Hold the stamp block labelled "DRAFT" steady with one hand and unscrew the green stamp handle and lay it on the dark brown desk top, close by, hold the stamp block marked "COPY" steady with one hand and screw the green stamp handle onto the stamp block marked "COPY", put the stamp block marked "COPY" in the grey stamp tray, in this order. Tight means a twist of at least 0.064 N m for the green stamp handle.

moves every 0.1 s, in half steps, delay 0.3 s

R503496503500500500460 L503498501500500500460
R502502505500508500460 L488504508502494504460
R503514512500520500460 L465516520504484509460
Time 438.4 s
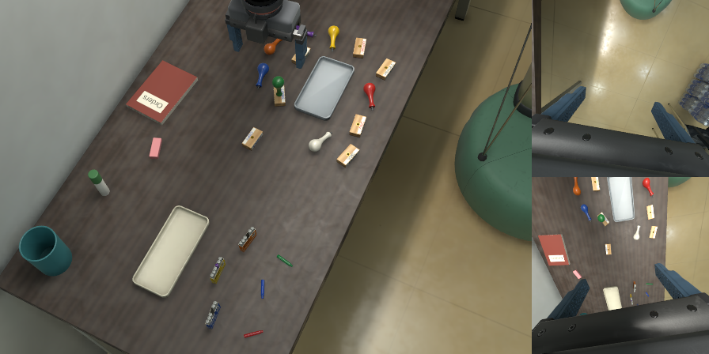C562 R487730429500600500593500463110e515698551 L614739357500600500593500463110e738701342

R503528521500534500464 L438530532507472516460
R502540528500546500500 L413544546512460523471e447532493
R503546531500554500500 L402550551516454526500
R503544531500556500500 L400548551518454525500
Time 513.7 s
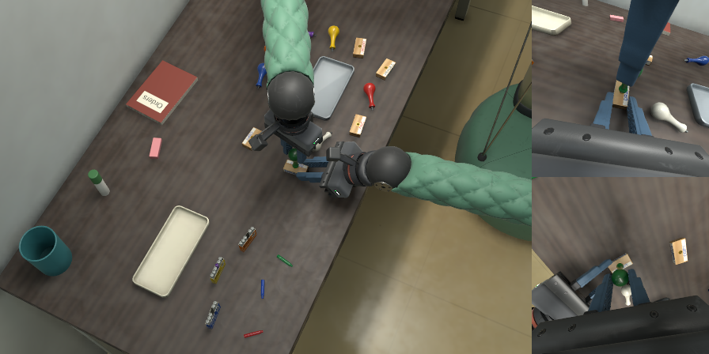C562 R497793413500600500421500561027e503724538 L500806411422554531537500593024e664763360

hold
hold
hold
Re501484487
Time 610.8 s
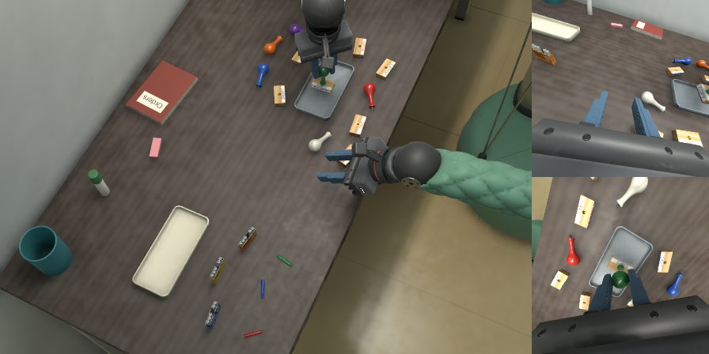C562 R513790462500600500404500472027e534688579 L511795406422555531537500593041e675755352

R503506501
hold
R503500503
hold
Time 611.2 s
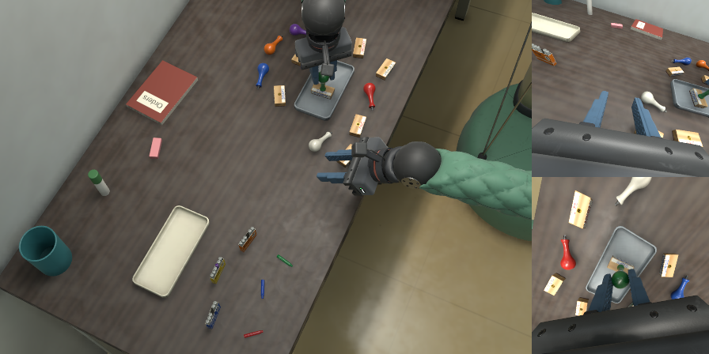C562 R513795462500600500404500472027e532689578 L511795406422555531537500593041e675755352

hold
R503500501500500500521
hold
hold
hold
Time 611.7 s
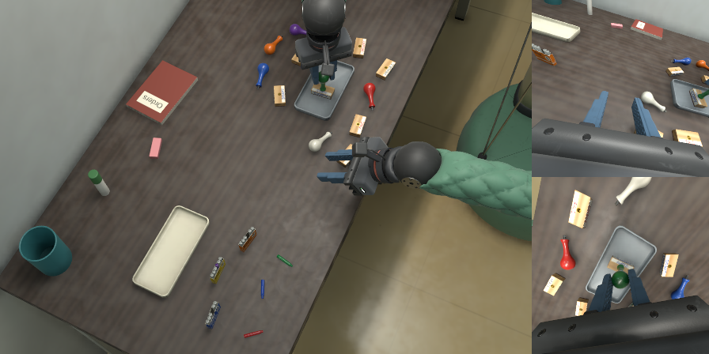C562 R513795462500600500404500472027e532689578 L511795406422555531537500593041e675755352

R503494501
R503460501
R503414501
R503396501
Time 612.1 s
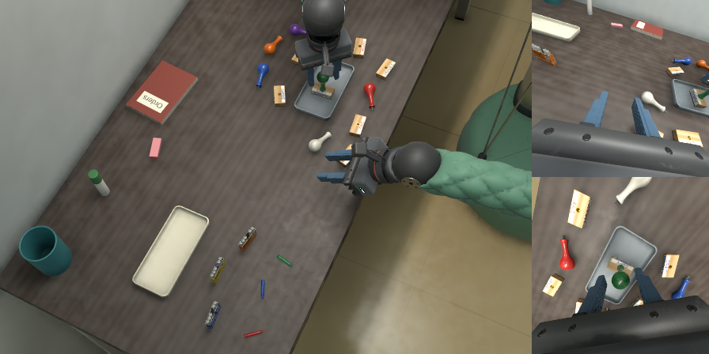C562 R513796462500600500404500472048e532690578 L511795406422555531537500593041e675755352

R503402501
R503438501
hold
R501496502
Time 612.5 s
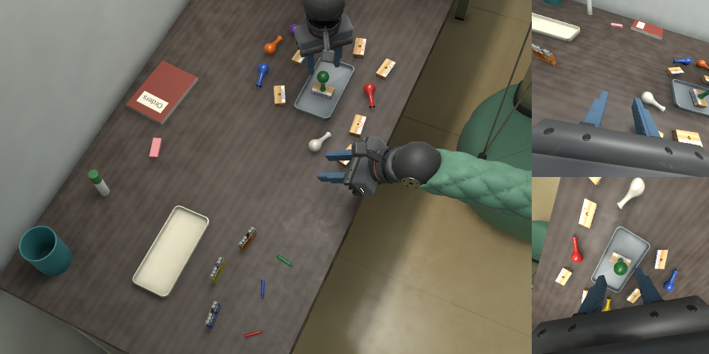C562 R513782462500600499404500472048e537685581 L511795406422555531537500593041e675755352

hold
hold
hold
hold
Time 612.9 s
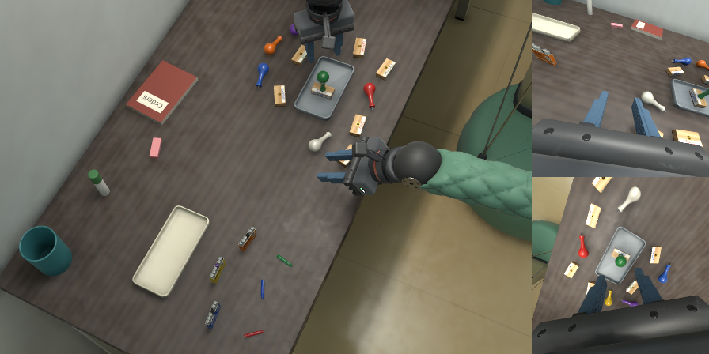C562 R513774462500600500404500472048e539684582 L511795406422555531537500593041e675756352

hold
hold
hold
hold
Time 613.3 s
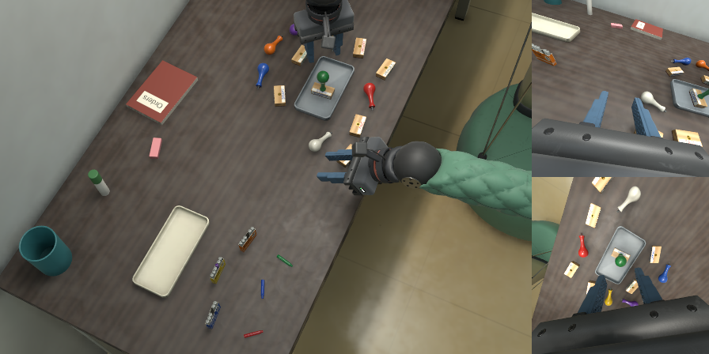C562 R513774463500600500404500472048e539684582 L511795406422555531537500593041e675755352

hold
hold
hold
hold
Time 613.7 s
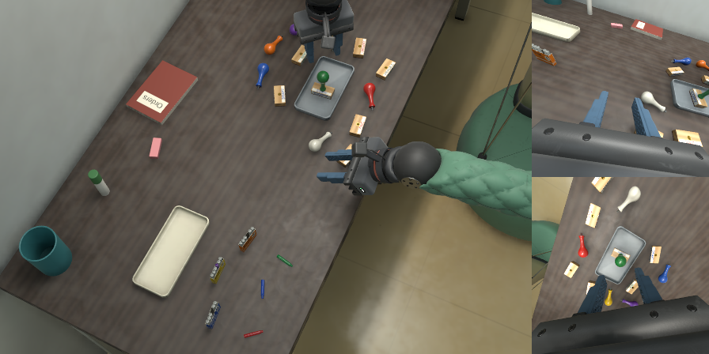C562 R513774462500600500404500472048e539684582 L511795406422555531537500593041e675755352

hold
hold
hold
hold
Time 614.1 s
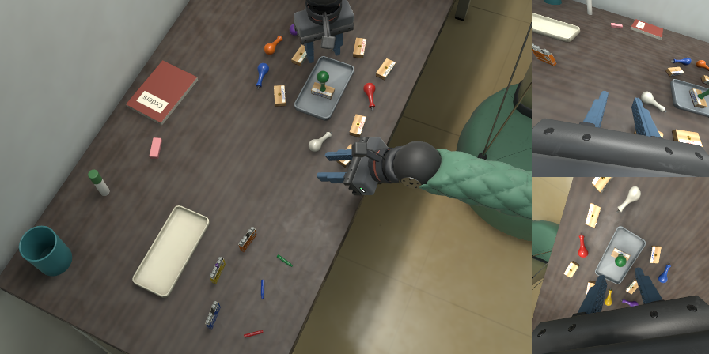C562 R513774462500600500404500472048e539684582 L511795406422555531537500593041e675755352

done
